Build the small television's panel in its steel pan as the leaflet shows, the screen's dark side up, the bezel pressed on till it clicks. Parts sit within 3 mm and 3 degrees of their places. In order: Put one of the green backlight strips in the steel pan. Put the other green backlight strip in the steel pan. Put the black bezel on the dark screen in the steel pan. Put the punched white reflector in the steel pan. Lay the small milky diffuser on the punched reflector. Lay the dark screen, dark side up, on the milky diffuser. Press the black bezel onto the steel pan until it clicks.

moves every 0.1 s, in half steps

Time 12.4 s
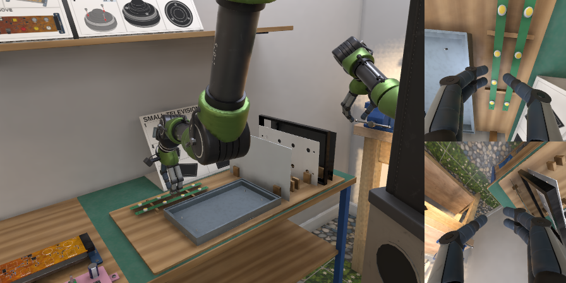C519 R622578514499597524400500497027t500477646i512522647m488522647e618553420 L459624491502600496443504582025t500522645i512480646m488480646e501551400

hold
L501514498
L501530498
L501542498
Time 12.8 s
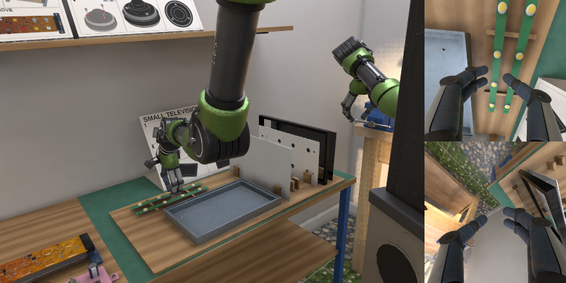C519 R622578514499597524400500497027t500477646i512522647m488522647e618553420 L460627491502600496443504582025t500522645i512480646m488480646e501551401

L501542498
L500536500
L502528501
L501522498
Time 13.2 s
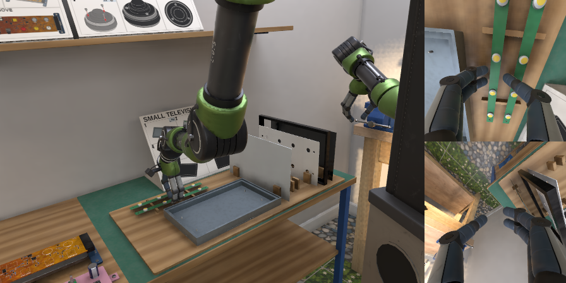C519 R622578514499597524400500497027t500477646i512522647m488522647e618553420 L460634492502600496443504582025t500522645i512480646m488480646e500550403

L503516497
L501510498
hold
hold
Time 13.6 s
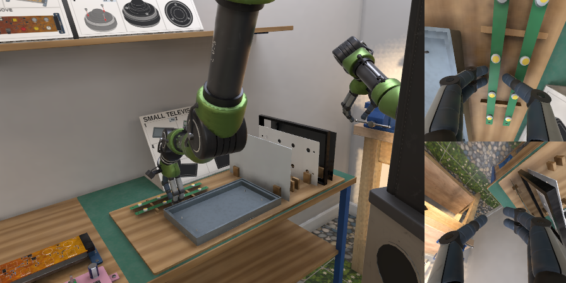C519 R622578514499597524400500497027t500477646i512522647m488522647e618553420 L459635492502600497443503582024t500521645i512480646m488480646e500550404

Lt500501501
hold
Lt500498501i500504500m500504500
L502502494t500497501
L502500494t500497501i500505500m500505500
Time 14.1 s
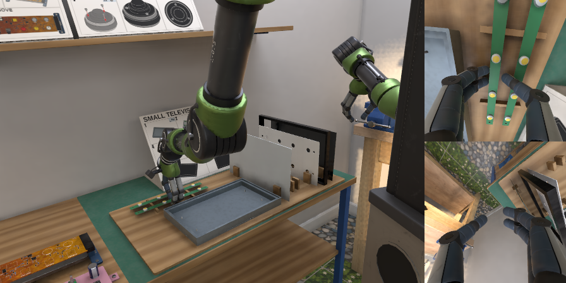C519 R622578514499597524400500497027t500477646i512522647m488522647e618553420 L459635492502600497443503582020t500519645i512482646m488482646e500550404

L502500494t500496500i500505500m500505500
L502500494t500495500i500505500m500505500
Lt500495500i500505500m500505500
Lt500499500i500501500m500501500
Lt500496498i500503499m500503499
Li500503498
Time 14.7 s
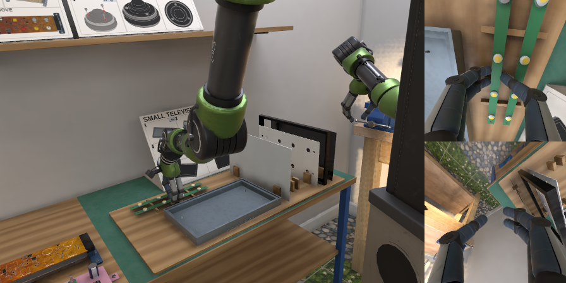C519 R622578514499597524400500497027t500477646i512522647m488522647e618553420 L460635492502600497443504582014t500517646i512486647m488486647e500550403

Lt500494498i500505498m500504498
hold
hold
L500488497
L501476498
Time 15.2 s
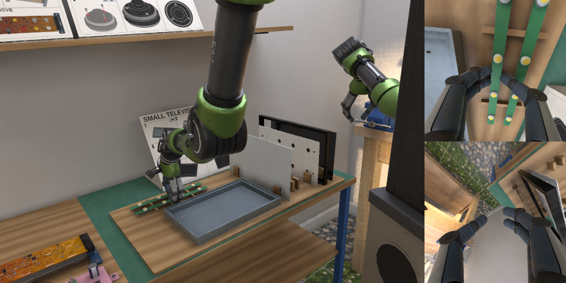C519 R622578514499597524400500497027t500477646i512522647m488522647e618553420 L460634491502600496443504582013t500516645i512486646m488486646e500550403

L501458498
L504448498
L516448490
L531456482
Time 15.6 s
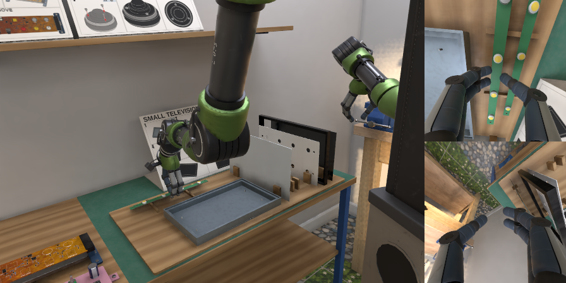C519 R622578514499597524400500497027t500477646i512522647m488522647e618553420 L460627491502600497443504582013t500516645i512486646m488486646e501551400

L555474468
L576486459
L591496451
L596500448
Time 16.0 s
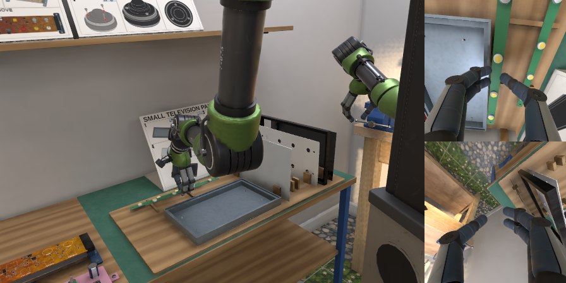C519 R622578514499597524400500497027t500477646i512522647m488522647e618553420 L470624486502600497443504582013t500516645i512486646m488486646e507555391

L597502446
L597502446500498497500
L597502446
L597504446
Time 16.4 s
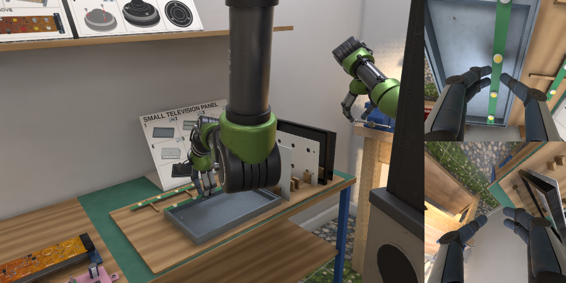C519 R622578514499597524400500497027t500477646i512522647m488522647e618553420 L487624477502600497443504582013t500516645i512486646m488486646e513558379

L597504446
L592504446
L572510458
L547518472
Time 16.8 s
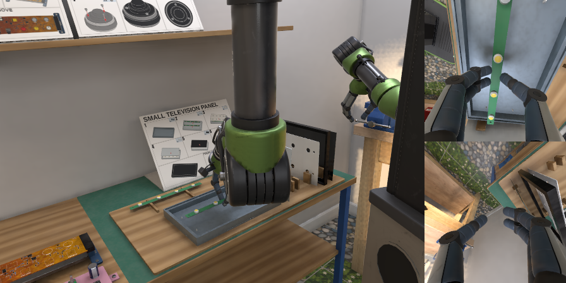C519 R622578514499597524400500497027t500477646i512522647m488522647e618553420 L505625467502600497442504582013t500516645i512486646m488486646e515558369

L523516488
L508510494
hold
hold
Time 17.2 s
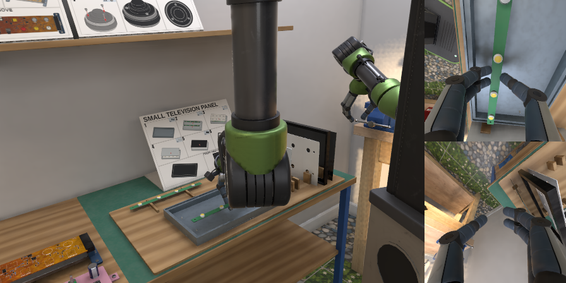C519 R622578514499597524400500497027t500477646i512522647m488522647e618553420 L508627466503600497442505582013t500516645i512486646m488486646e515558368

hold
L500508497
L501518496499498502500
L503526497
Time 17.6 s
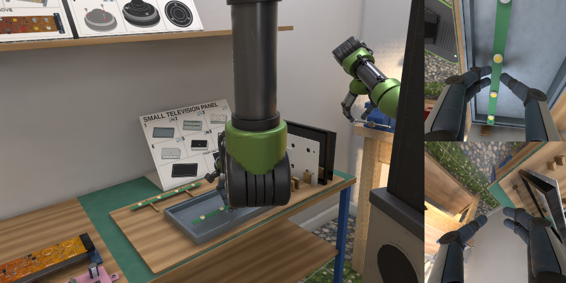C519 R622578514499597524400500497027t500477646i512522647m488522647e618553420 L508629466503600496442505581013t500516645i512486646m488486646e515558368

L503526497
L501524498
L500518497
L500510497
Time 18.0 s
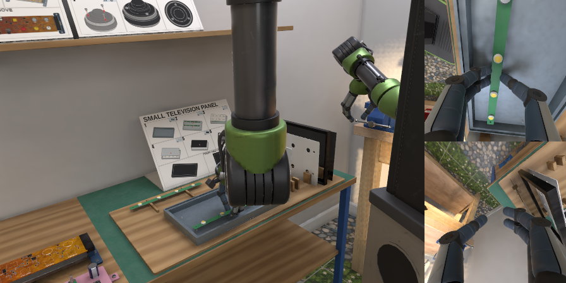C519 R622578514499597524400500497027t500477646i512522647m488522647e618553420 L508633465502600496442505581013t500516645i512486646m488486646e515558369

hold
hold
Lt500502500i500498500m500498500
hold
hold
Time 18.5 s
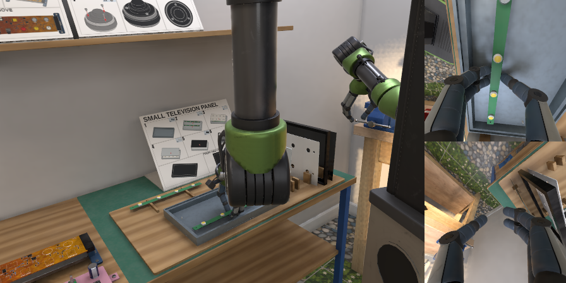C519 R622578514499597524400500497027t500477646i512522647m488522647e618553420 L508634465502600496442505581016t500518645i512484647m488484647e515558369

Lt500502499i500498499m500498499
hold
Lt500503500i500498500m500498500
Lt500503501i500497501m500497501
Li500497501m500496501
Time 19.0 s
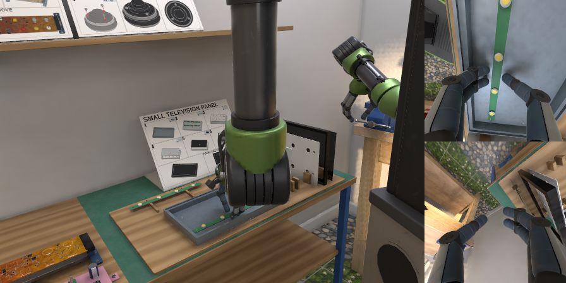C519 R622578514499597524400500497027t500477646i512522647m488522647e618553420 L508634465502600496442505581022t500521645i512482646m488482646e515558369

Li500497500
Lt500502500
Lt500503500i500498500
Lt500503500
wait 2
Lt500500501
L500500500t500498501
L500502500
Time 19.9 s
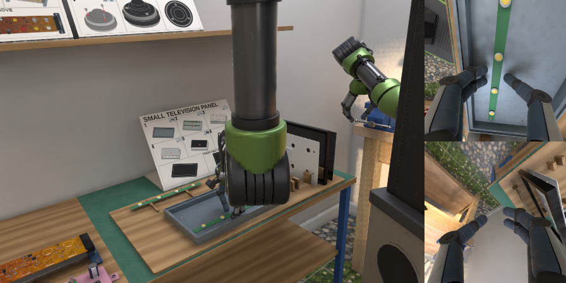C519 R622578514499597524400500497027t500477646i512522647m488522647e618553420 L508633466502600496442505581027t500523646i512479647m488479647e515558369

Lt500497500
hold
L500502497t500498499
Lt500500499
Lt500502499
L500490497t500501500i500501500
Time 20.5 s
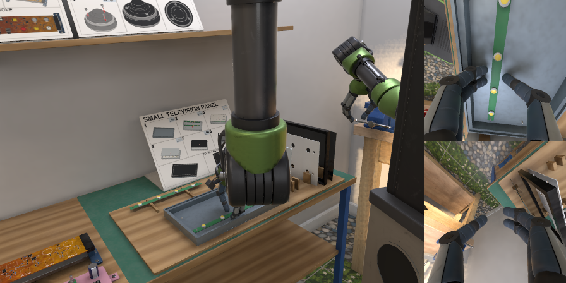C519 R622578514499597524400500497027t500477646i512522647m488522647e618553420 L508634466502600496442505581025t500521645i512479647m488479647e515558369

L501472496
L497454500
L489450504
L474456515
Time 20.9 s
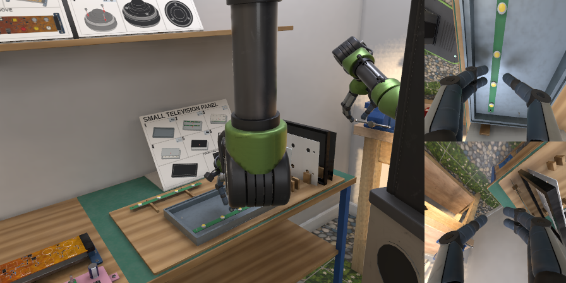C519 R622578514499597524400500497027t500477646i512522647m488522647e618553420 L507627466502600496442505581025t500522645i512480646m488479647e515558368

L457466527
L437476541
L418486551
L407494558
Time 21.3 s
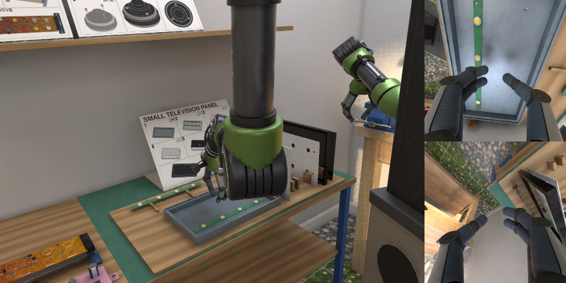C519 R622578514499597524400500497027t500477646i512522647m488522647e618553420 L495623473503600496442505581025t500522645i512480646m488479647e514558374

L402496561500502500500
L400496560
L400496560502502501500
L400496560
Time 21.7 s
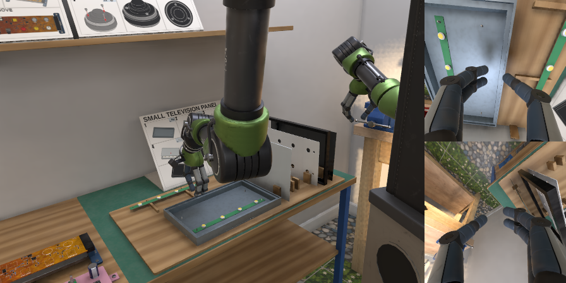C519 R622578514499597524400500497027t500477646i512522647m488522647e618553420 L478623484503600495443505582025t500522645i512480646m488479647e510556388

L400496563
L400496563
L400496563502502501500
L413500555
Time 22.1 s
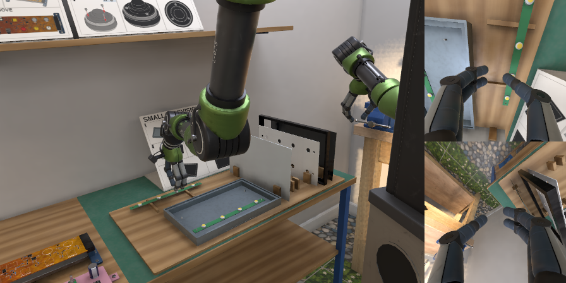C519 R622578514499597524400500497027t500477646i512522647m488522647e618553420 L461623496503600496443505582025t500522645i512480646m488479647e502551402

L433508540
L458510522
L479506509
hold
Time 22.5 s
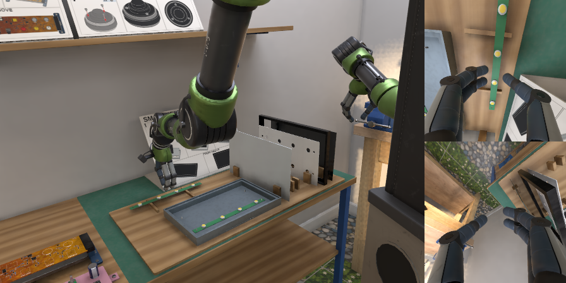C519 R621578514499597524400500497027t500477646i512522647m488522647e618553420 L453624500503600496443505582025t500522645i512480646m488479647e496545411

hold
hold
hold
hold
L501516498
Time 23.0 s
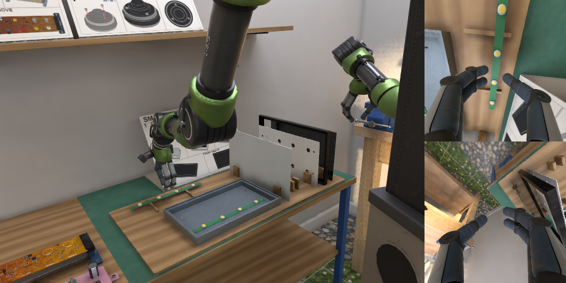C519 R622578514499597524400500497027t500477646i512522647m488522647e618553420 L453624500502600496443504582025t500522645i512480646m488479647e496545411

L503534500
L503546500
L503544500
L501536498
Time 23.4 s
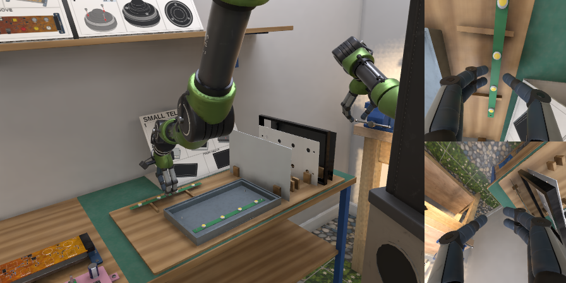C519 R622578514499597524400500497027t500477646i512522647m488522647e618553420 L453631500502600496443505582025t500522645i512480646m488479647e495543414

L503526497
L501514496
hold
hold
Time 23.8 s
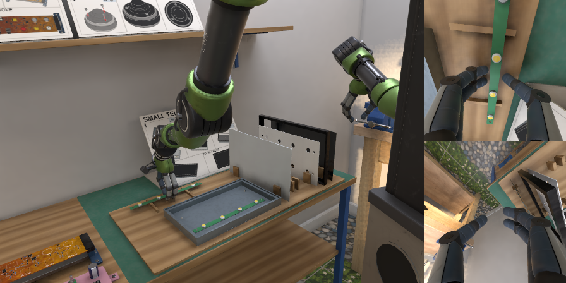C519 R622578514499597524400500497027t500477646i512522647m488522647e618553420 L453635500502600496443504582025t500521645i512480646m488479647e494542415

hold
hold
Lt500496500i500505500m500505500
hold
Li500505500m500505500
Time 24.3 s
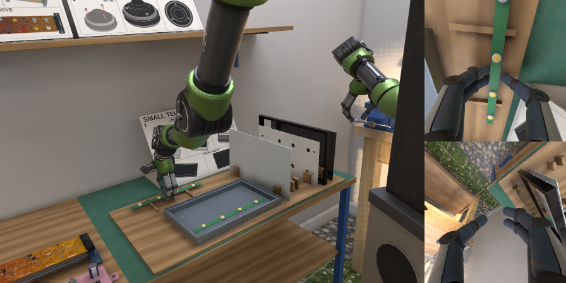C519 R622578514499597524400500497027t500477646i512522647m488522647e618553420 L453635500502600497443504582020t500519645i512483647m488482647e494542415

Lt500496500i500505500m500505500
Lt500496500i500505500m500505500
Li500505500m500505500
Lt500499499i500501499m500502499
Lt500496498i500503498m500503498
hold
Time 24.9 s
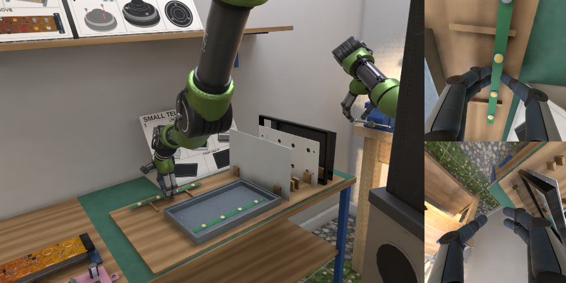C519 R622578514499597524400500497027t500477646i512522647m488522647e618553420 L453635500502600496443504582014t500517645i512486646m488486647e494542415

Lt500495499m500503499
Li500503499
hold
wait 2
L501490498
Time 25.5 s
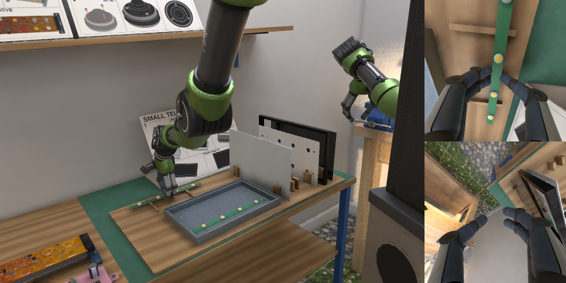C519 R622578514499597524400500497027t500477646i512522647m488522647e618553420 L453635500502600496443504582014t500517645i512486646m488486647e494542415

L501476498
L501458498
L505446497
L518448491
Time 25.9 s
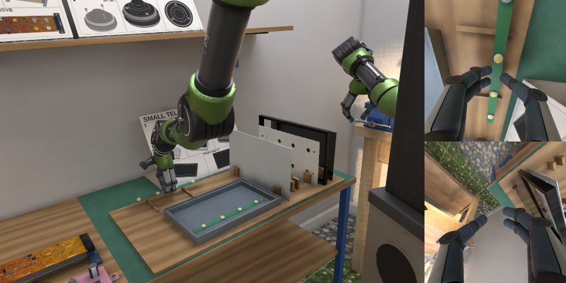C519 R622578514499597524400500497027t500477646i512522647m488522647e618553420 L453629500502600496443504582014t500517645i512486646m488486647e495544412

L534456484
L560474472
L582488464
L597498459
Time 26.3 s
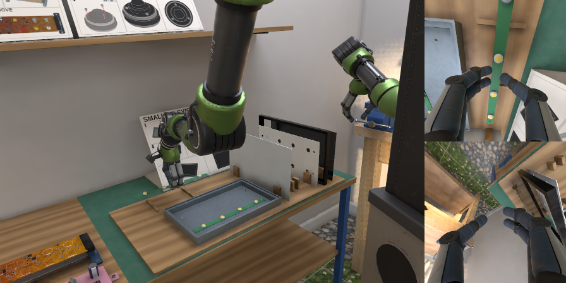C519 R622578514499597524400500497027t500477646i512522647m488522647e618553420 L462624497502600496443504582013t500517645i512486646m488486647e501550405

L603500455
L604502454498498499500
L604502454
L603504455
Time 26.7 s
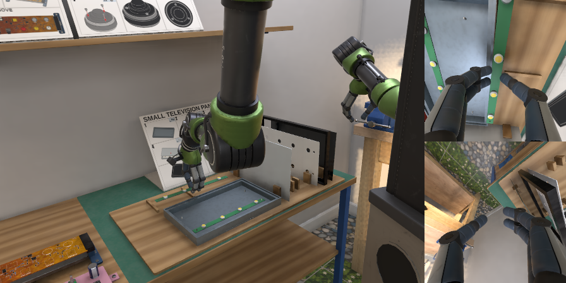C519 R622578514499597524400500497027t500477646i512522647m488522647e618553420 L480624489502600496443504582013t500517645i512486646m488486647e509554394

L598504457
L577512468
L551518477
L525516489
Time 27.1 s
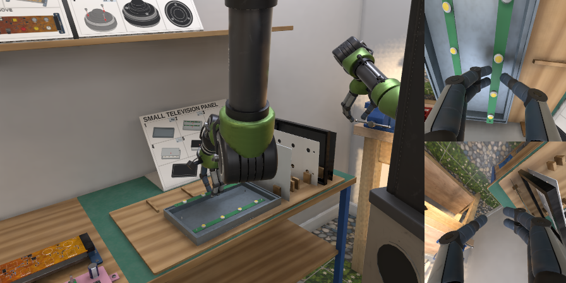C519 R622578514499597524400500497027t500477646i512522647m488522647e618553420 L494626484502600496443505582013t500517645i512486646m488486647e513557386

hold
hold
hold
hold
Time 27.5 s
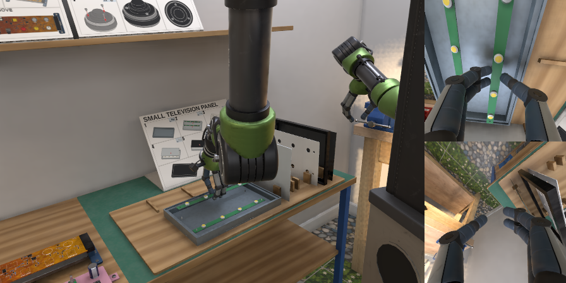C519 R622578514499597524400500497027t500477646i512522647m488522647e618553420 L496627483503600496443505582013t500517645i512486646m488486647e513557386

L500508497501498498500
L501518496501496498500
L501526496501496498500
L501526496501496498500
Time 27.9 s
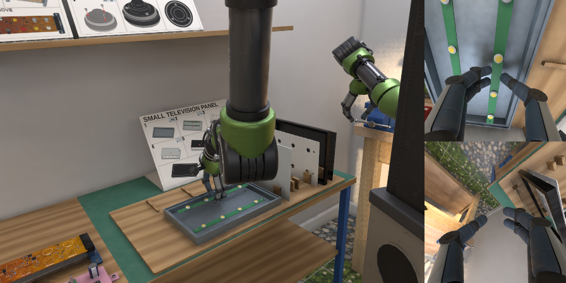C519 R622578514499597524400500497027t500477646i512522647m488522647e618553420 L496630483503600496441505581013t500517645i512486646m488486647e513557386

L501522498
L500518497
L500510500
hold
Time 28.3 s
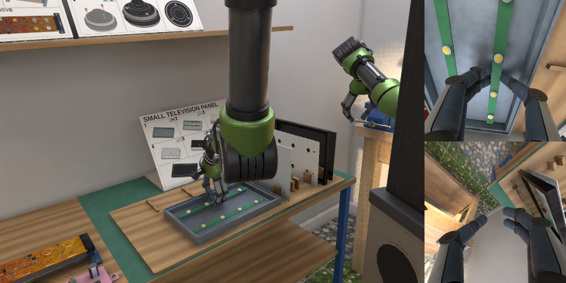C519 R622578514499597524400500497027t500477646i512522647m488522647e618553420 L496634483504600497440505580013t500517645i512486646m488486647e513556387

hold
L500500497
hold
Lt500502500i500498500m500498500
hold
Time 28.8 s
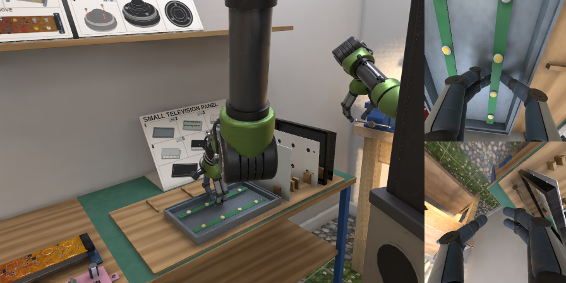C519 R622578514499597524400500497027t500477646i512522647m488522647e618553420 L496634483504600497440505580015t500517645i512485647m488485647e513556387

hold
Lt500502500i500498500m500498500
hold
hold
Lt500502500i500498500m500498500
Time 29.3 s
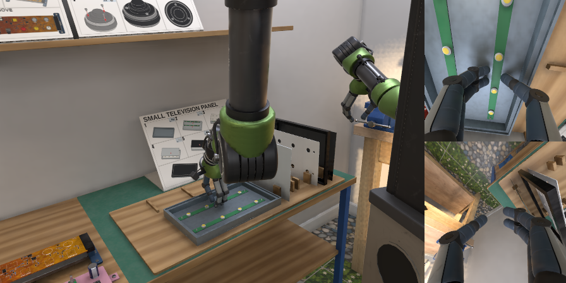C519 R622578514499597524400500497027t500477646i512522647m488522647e618553420 L496634483504600497440505580018t500518645i512483647m488483647e513556387

Lt500503500
Lt500503500i500498500m500498500
Lt500504501i500498500m500498500
Lt500505501m500498500
hold
Lt500504501
Lt500502501
